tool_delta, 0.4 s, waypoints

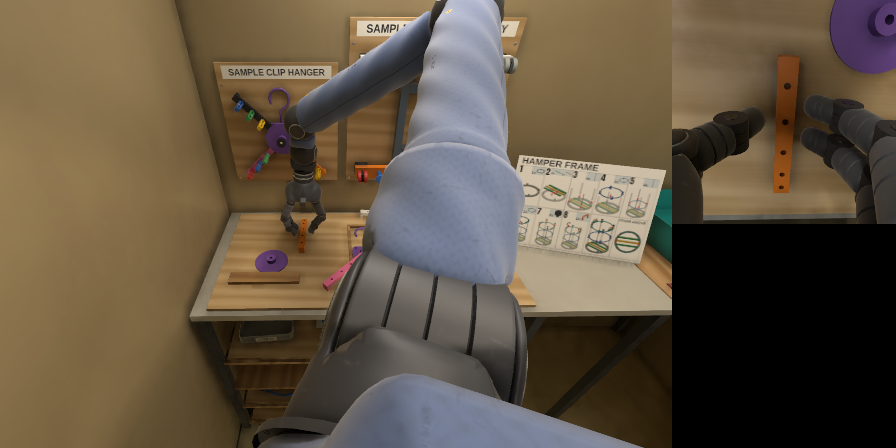R -106 652 805, -6 100 -7, -100 -6 -1, 31, tips 0 -28 177, 15 26 178, -15 26 178. Base. Head -70 37. Camera 1550, 0 62 78, 100 0 0

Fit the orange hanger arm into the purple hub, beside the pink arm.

R482502540500500499491t500506500i500495500m500496500 B500500500 E500500
